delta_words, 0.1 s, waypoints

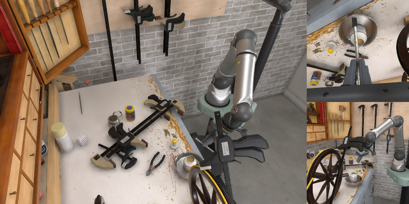R 227 796 579, -47 88 2, -5 -1 -100, 5. Base. Camera 1012, 0 69 73, 100 0 0

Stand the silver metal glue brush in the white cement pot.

R right 1 up 1 near 4 ccw 1 tipleft 1 close 5 B500500500
